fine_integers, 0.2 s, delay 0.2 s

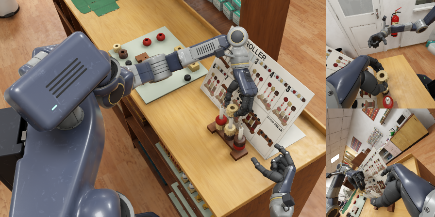R 533 29 1022, -36 93 0, 93 36 0, 50, tips 15 3 124, 15 91 125, 6 44 75, -10 40 66, -21 39 60. L 477 216 1034, -44 -23 -87, -47 89 0, 35, tips 15 -22 124, 23 -72 125, 6 -72 125, -11 -43 56, -22 -42 51. Base. Camera 231 -490 1972, 1 63 -78, 99 -14 -10
53289,2900,102236,-9353,-13653,-9281,4967,1533,256,12432,1547,9093,12519,611,4353,7474,-968,4009,6645,-2129,3896,6007,47685,21602,103351,6298,-25572,1723,3485,1519,-2196,12406,2315,-7173,12500,599,-7189,12507,-1054,-4268,5568,-2196,-4198,5087,0,0,0

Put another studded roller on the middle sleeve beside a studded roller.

53326,2920,102213,-9359,-13652,-9279,4971,1529,255,12429,1551,9097,12516,611,4325,7469,-971,4012,6663,-2064,3922,5930,47649,21559,98960,6300,-25552,1731,1986,1682,-4144,11906,2277,-6257,12288,591,-6182,12194,-1076,-4291,5525,-2141,-4168,5127,-1,-14,-1
